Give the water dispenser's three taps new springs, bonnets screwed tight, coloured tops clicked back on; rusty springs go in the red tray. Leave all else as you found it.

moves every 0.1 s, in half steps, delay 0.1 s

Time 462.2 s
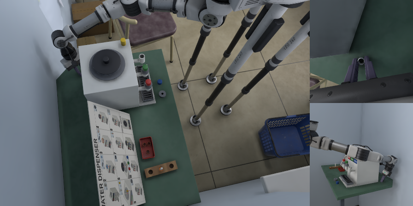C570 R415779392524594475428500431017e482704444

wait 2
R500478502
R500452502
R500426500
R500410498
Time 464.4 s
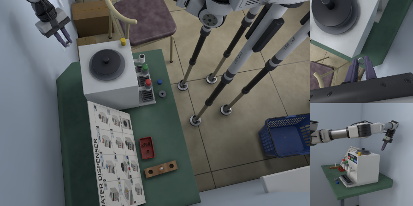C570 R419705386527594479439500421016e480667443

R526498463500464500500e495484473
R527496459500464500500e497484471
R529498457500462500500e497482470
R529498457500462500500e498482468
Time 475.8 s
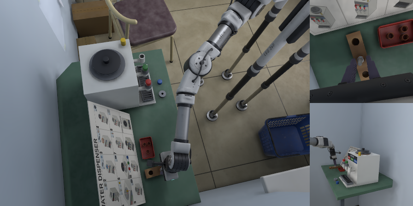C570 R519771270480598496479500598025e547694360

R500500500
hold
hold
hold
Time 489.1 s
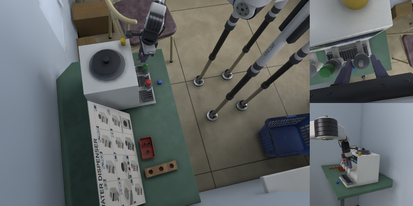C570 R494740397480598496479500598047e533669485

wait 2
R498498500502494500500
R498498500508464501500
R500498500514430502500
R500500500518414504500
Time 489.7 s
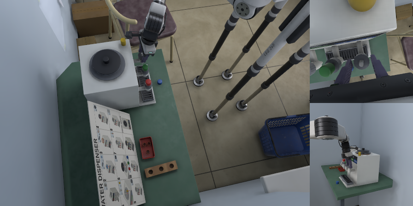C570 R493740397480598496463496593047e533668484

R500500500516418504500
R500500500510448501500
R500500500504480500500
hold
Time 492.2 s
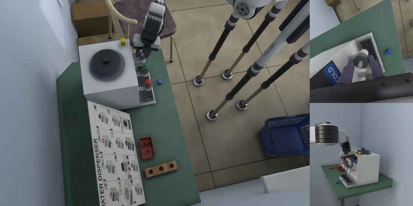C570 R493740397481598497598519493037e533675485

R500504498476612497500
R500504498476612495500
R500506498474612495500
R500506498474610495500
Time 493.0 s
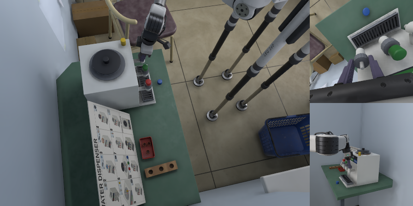C570 R493740397480598498475492404036e533687485

R500502498472612497500e507542505
R500502498476604497510
R500502500484566500500
R500504500492526501500
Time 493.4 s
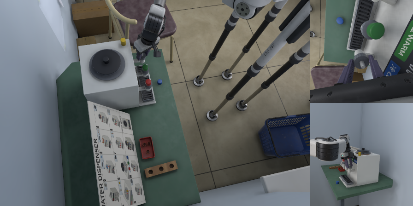C570 R493740397480598497420482443037e533693484

hold
hold
R498500500
R498498500500492502500
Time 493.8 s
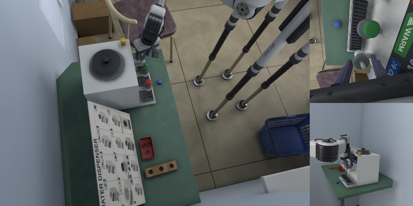C570 R493741397480598496418481445046e533693485

R500500500508454503500
R500500500518412504500
R500500500522392504500
R500500500522390504500
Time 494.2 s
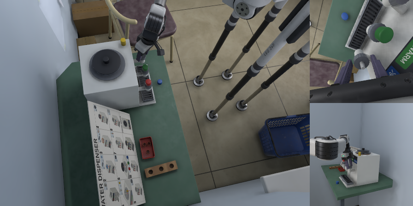C570 R493741397480598496458487410046e533689486

R500500500522390504500
R500500500524388505500e498480498
R500500500524388505500
R500500500524388505500
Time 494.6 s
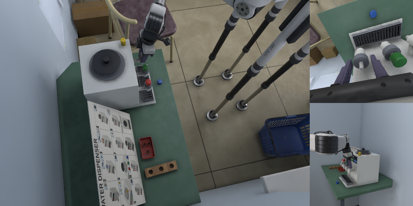C570 R493741397479598496537504407046e533684486

R500500500524388505500
R500500500522388503500
R500498500522390503500
R500500500522390504500
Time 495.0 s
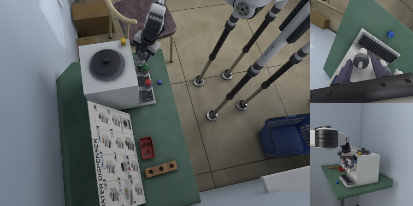C570 R493741397480598496592517465046e533678486

R500500500524388505500e498484496
R500500500524388505500
R500500500522388504500
R500500500522388504500
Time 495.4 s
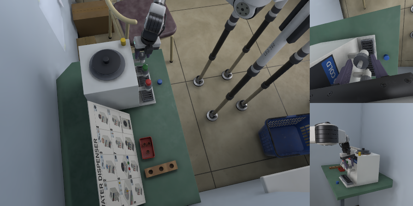C570 R493741397480598496587520546046e533674485

R500500500524390505500
R500500500524390505500
R500500500524388503500e500490498
R500500500524388503500
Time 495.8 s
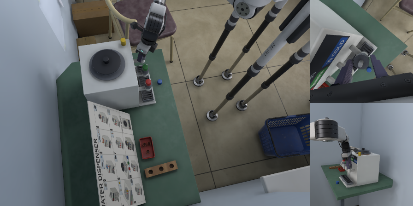C570 R493741397479598496535511593046e533671485

R500500500522388504500
R500498500522388504500
R500500500524390505500
R500500500522396504500
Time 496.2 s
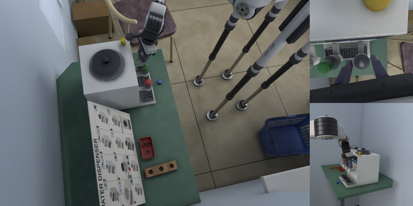C570 R493740397479598496447492584046e533667484

R500500500514434502500
R500500500506476501500
R500500500
R500500500500500500483
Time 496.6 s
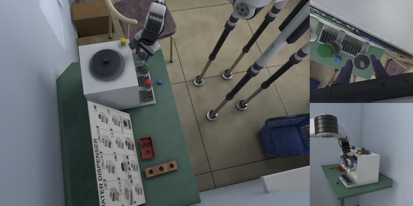C570 R493741397480598496425487564046e533666484

hold
hold
hold
hold
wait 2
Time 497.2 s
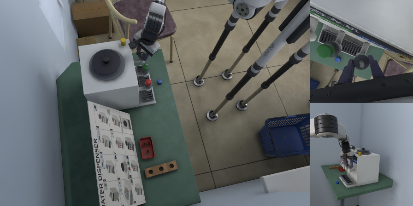C570 R493741397480598496425487564036e533666484

hold
R500500500490546499490
R500500500480590496500e500516504
R502500500476610495500
R502502500476610495500
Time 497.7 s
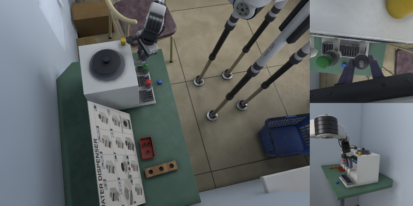C570 R493740397480598496457495590035e533667484

R502504498476612495500
R500504498474612495500e500522504
R500504498472612495500
R500502498472612497500
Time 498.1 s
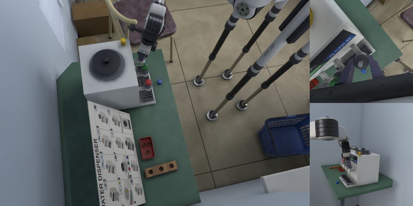C570 R493740397480598498546511588036e533670484

R500502498472612497500
R500502498474612499500e505528513
R500502498474612499500
R500502498474610499500
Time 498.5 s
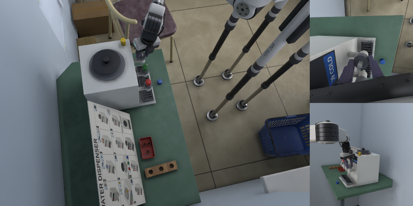C570 R493740397481598497595519524036e533675485

R500502498474610499500
R500502498476612499500
R500502498478612499500e500528502
R500502498478612497500
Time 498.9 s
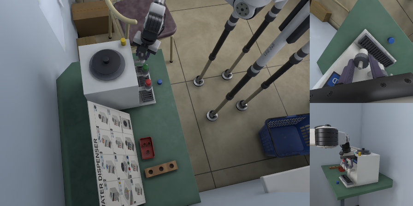C570 R493741397480598496587516453036e533678486

R500502498476612495500
R500502498474612495500
R500504498476612495500
R500504498476612495500
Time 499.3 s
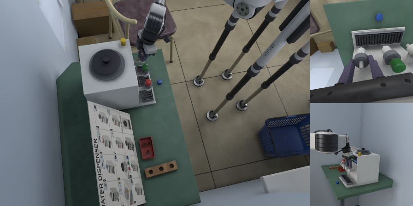C570 R493741397479598497515500401035e533684486

R500502498474610495500
R500502498472610495500
R500500498472612497500e506540503
R500500498474606499511
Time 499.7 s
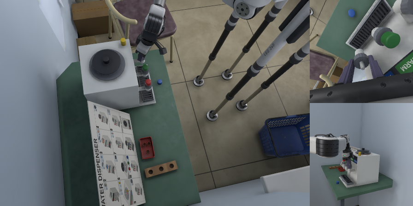C570 R493741397480598497439486422036e533690485

R500502498482566500500
R500502498490524501500
R500502500496504502500
R500500500500492502500
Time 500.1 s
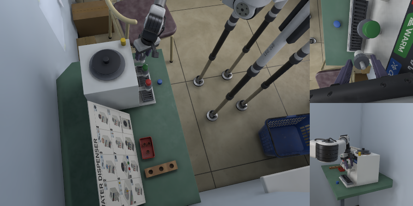C570 R493741397480598496419481445047e533693485

R500500500508454503500
R500500500518414504500
R500500500522394504500
R500500500524388505500
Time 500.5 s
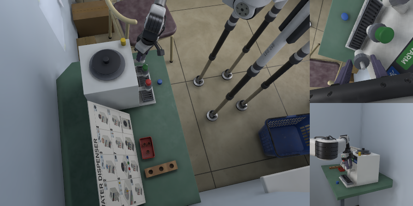C570 R493741396480598496457487410047e533689486

R498500500524388505500e498474500
R500500500524388505500
R500498500522388504500
R500498500522388504500
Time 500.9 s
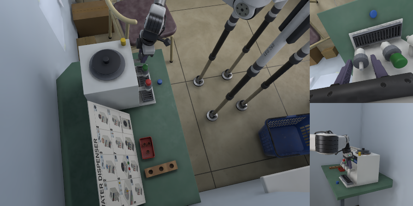C570 R493741397479598496537504407047e533683486

R500500500524390503500
R500500500524390505500
R500500500522388504500e500486498
R500500500522388504500
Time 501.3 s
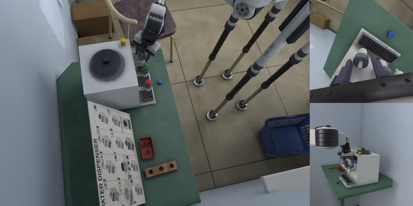C570 R493741396479598496588517455047e533679486

R500500500524388505500
R500500500524388505500
R500500500524390503500
R500500500522390503500
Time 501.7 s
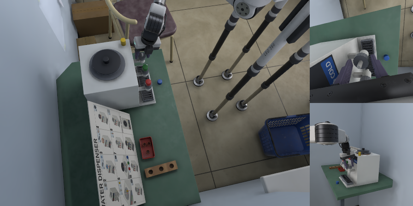C570 R493741397480598496587520545047e533673485

R500500500522388504500
R500500500522388504500e502490500
R500500500524388505500
R500500500524390505500
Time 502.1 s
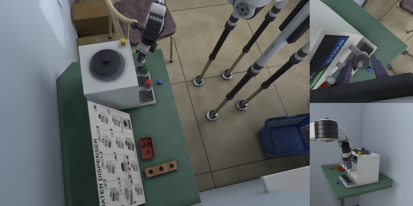C570 R493741397480598495534511593047e533671485

R500500500524390505500
R500500500524388505500
R500500500524388505500e500492498
R500500500522396503500
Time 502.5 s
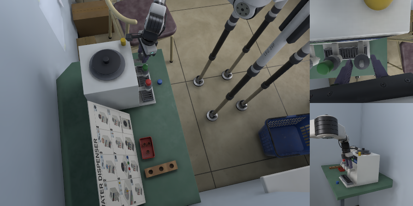C570 R493741397479598496455494589047e533667484

R500500500514434502500
hold
R500500500500496500500
R500500500500500500482
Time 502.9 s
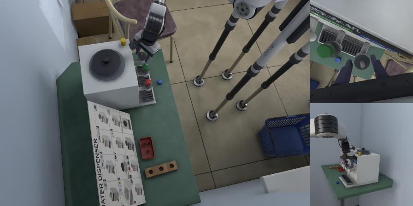C570 R493741397479598496424487564047e533666484

hold
hold
hold
hold
hold
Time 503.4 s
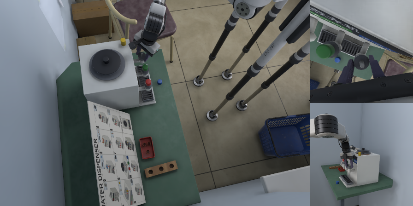C570 R493741397479598496425487564037e533666484

R502500500498508500500
R502500500490546497500
R502500500482586496500
R502502500476606495500
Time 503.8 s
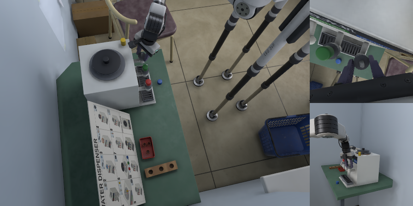C570 R493741397479598496440491580037e533667484

R502502498476612495490
R502502498476614495500e499520506
R500500498474612495500
R500500498472612495500
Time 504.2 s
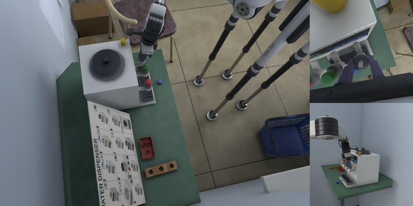C570 R493741397479598497506504600036e533669484

R500500498472612495500
R500502498474612497500
R500502498474612499500e503526508
R500502498474612501500
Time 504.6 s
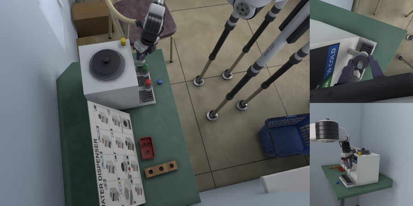C570 R493741397481598498577516562037e532672484

R500502498474612501500
R500502498474612499500
R500502498476610499500
R500502498476610499500e503528506
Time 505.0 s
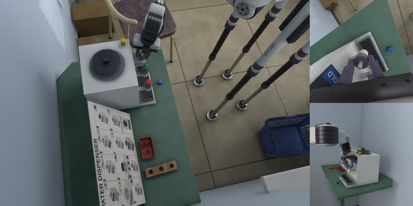C570 R493741397481598496594518472037e533678486

R500504498476612497500
R500504498476612495500
R500504498477612493500
R500504498476612495500
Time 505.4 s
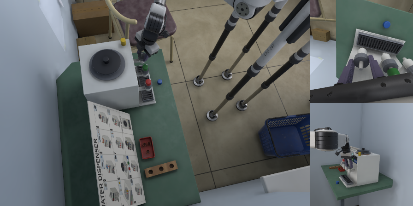C570 R493741397479598496544506410036e533683486

R500502498476612495500e502536502
R500502498474610495500
R500502498474610495500
R498502498474612497500
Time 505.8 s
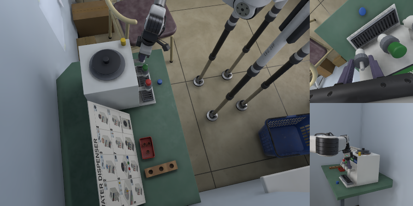C570 R493741397480598497465490407036e533689485

R498502500474606497510
R498502500482566500500
R500502500492526501500
hold
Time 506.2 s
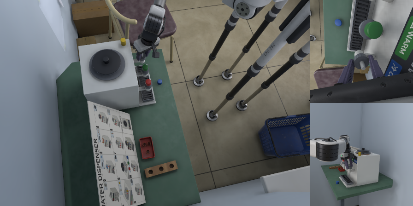C570 R493741397481598497420482443036e533693485

hold
R498500500498498502500
hold
R500500500
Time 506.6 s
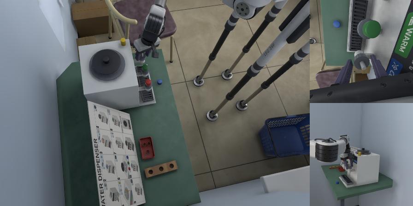C570 R493741397480598496419481445046e534693485

hold
R500500500502492500500
R500500500510456501500
R500500500518414504500
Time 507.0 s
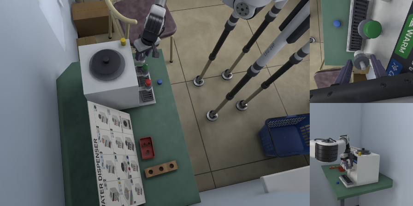C570 R493741397480598496427482434046e533692485

R500500500522392504500
R500498500524388505500e498474500
R500500500524388505500
R500500500522390504500
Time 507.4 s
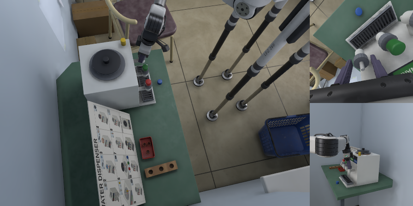C570 R493741397479598496487493401046e533687486

R500500500522390503500
R500500500524388503500
R500500500524388505500
R500500500522388504500
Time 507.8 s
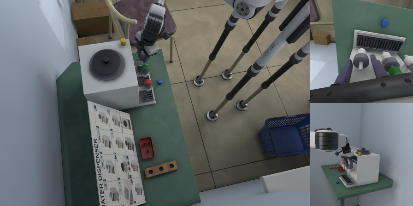C570 R493741397480598496563510423046e533681486

R500500500522388504500e500484498
R500500500522390504500
R500500500522390504500
R500500500524388505500
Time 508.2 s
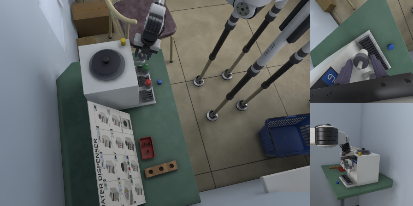C570 R493741397480598496598520495046e533677486

R500498500524388505500
R500500500524388503500e500484498
R500500500524388503500
R500500500522388504500
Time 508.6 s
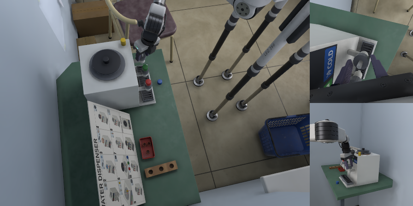C570 R493742397480598496561515578046e533672485

R500498500522390504500
R500500502524390505500
R500500500524388505500
R500500500524388503500e498492496
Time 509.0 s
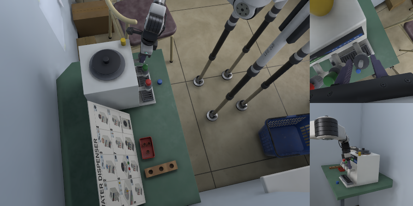C570 R493741397479598496495503600046e533669484

R500500500522388503500
R500500500520396504500
R500500500514434504500
hold
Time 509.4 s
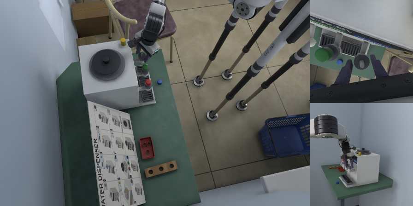C570 R493741397479598495427488568046e534667484

hold
R500500500500500500478
hold
R500500500
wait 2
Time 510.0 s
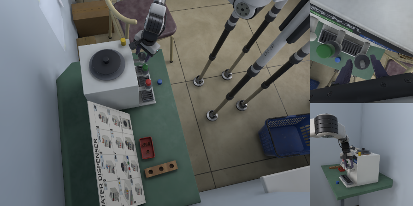C570 R493741396479598496424487564042e533666484

hold
R502500500498508500500
R502500500490546499500
R502502500482586496500
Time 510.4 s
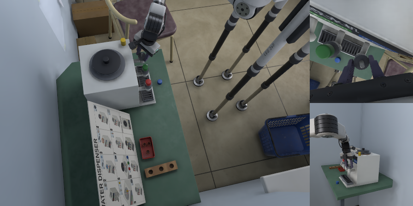C570 R493741397480598496426487566037e534666484

R502502500478608496500
R502502498477612493500
R502502498474612495500e500522504
R502500498474612495500
